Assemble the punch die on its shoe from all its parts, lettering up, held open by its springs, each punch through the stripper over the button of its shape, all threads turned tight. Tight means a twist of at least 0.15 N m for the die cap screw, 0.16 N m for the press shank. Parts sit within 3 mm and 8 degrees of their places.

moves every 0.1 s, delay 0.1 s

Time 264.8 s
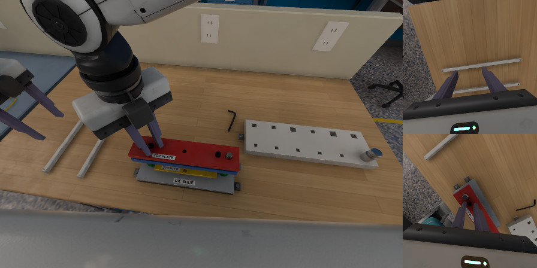C556 R475578293500600500561500579018e548492290 L391590317500600500513500599073e368524245

R501500503500445500500
R500500503500445500500e503515509
R500501504500445500500
R499501504500444500500e501513506
R499500503500448500491
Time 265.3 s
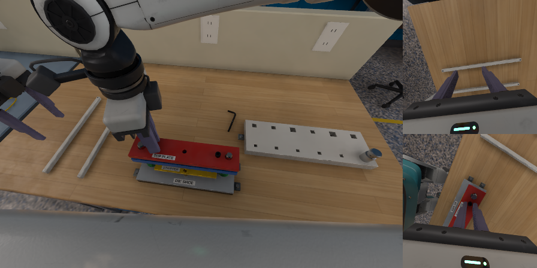C556 R475578295500600499461501592018e549500294 L391590317500600500513500599073e368524245

R499500501501465500500
R499500500501488500500
R501500499500518500500
R501500498500543500500e500488495
R501500497500554500500
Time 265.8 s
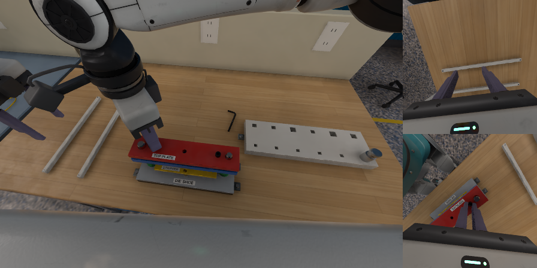C556 R475578295500600500462500592012e549500294 L391590317500600500513500599073e368524245

R501500497500556500500e497484492
R500500497500555500500
R499500497500555500500e496484491
R499500497500555500500
R498499498500552500510e494485490
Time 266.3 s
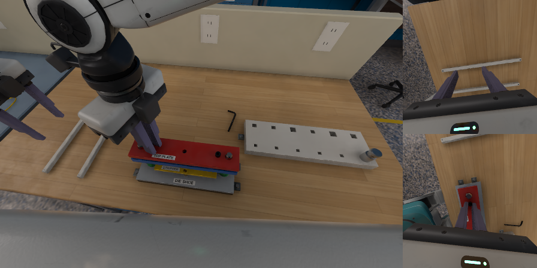C556 R475578293500600500562500579012e547492290 L391590317500600500513500599073e368524245

R499499499500535500506
R500499500500512500500
R501499501500482500500
R502500502500457500500e505512508
R502501503500446500500
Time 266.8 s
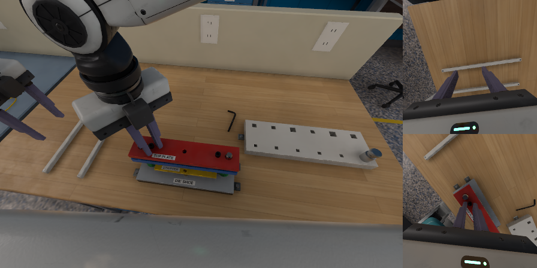C556 R475578293500600500561500579018e548492290 L391590317500600500513500599073e368524245

R501500503500445500500e505515509
R500500504500445500500
R500500504500444500500e502514507
R499500503500444500500e501513506
R499500502500448500491
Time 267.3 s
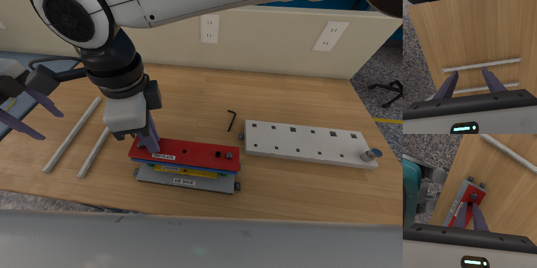C556 R475578295500600499460500592018e549500294 L391590317500600500513500599073e368524245

R499501502500466500500
hold
R500500499501518500500e499492497
R501500497501543500500
R501500497500554500496e499485493
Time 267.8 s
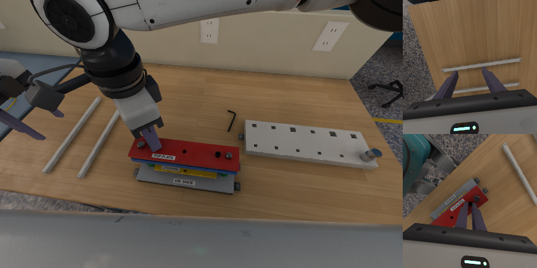C556 R475578295500600500452500588012e549502295 L391590317500600500513500599073e368524245

R500500496500556500500
R499500497500555500500
R499500497500555500500e496484491
R498499497500555500500
R498499498500552500510e494484490
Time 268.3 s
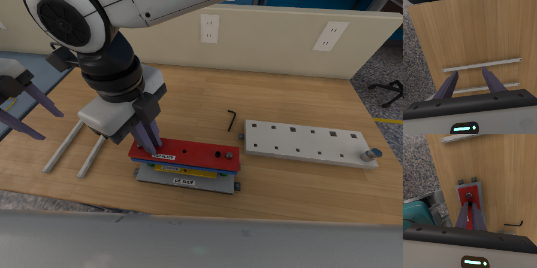C556 R475578293500600500562500579012e547492290 L391590317500600500513500599073e368524245

R498499499500535500506
hold
R501499502500482500500
R502499503500456500500e507512508
R502501503500446500500
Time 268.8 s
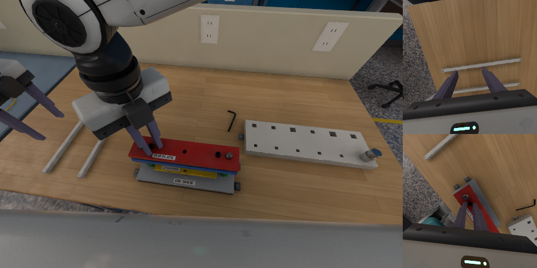C556 R475578293500600500561500580018e547492290 L391590317500600500513500599073e368524245

R502501503500445500500e505515509
R501500503500445500500
R500500503500445500500e503514507
R499500503500445500500
R498500503500448500491e500512505
